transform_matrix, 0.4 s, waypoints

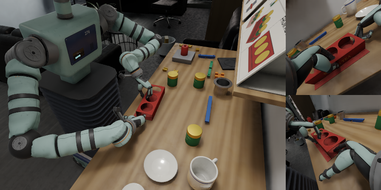R 408 -86 19, -62 57 -54, 74 64 -18, 57, tips 13 -11 103, 13 81 105, 5 36 62. L 397 34 30, 2 -24 -97, -99 -11 1, 0, tips 13 -35 103, 18 -43 103, 4 -43 102. Base. Camera 713 -520 606, -38 65 -66, 88 46 -5
right matrix: -0.243 0.743 -0.624 0.408 0.511 0.645 0.569 -0.086 0.825 -0.180 -0.536 0.019; gripper: 0.057; thumb: 0.013 -0.011 0.103; index: 0.013 0.081 0.105; middle: 0.005 0.036 0.062
left matrix: 0.106 -0.994 0.021 0.397 -0.964 -0.108 -0.244 0.034 0.245 0.005 -0.970 0.030; gripper: 0.000; thumb: 0.013 -0.035 0.103; index: 0.018 -0.043 0.103; middle: 0.004 -0.043 0.102
base: 0.000 0.000 0.000

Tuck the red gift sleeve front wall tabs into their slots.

right matrix: -0.224 0.738 -0.637 0.407 0.532 0.640 0.554 -0.095 0.817 -0.214 -0.536 0.014; gripper: 0.053; index: 0.005 0.073 0.105; middle: 0.005 0.037 0.062
left matrix: 0.108 -0.994 0.018 0.398 -0.965 -0.109 -0.240 0.034 0.240 0.009 -0.971 0.026; thumb: 0.014 -0.039 0.101; index: 0.017 -0.042 0.102; middle: 0.004 -0.042 0.101
base: 0.000 0.000 -0.001
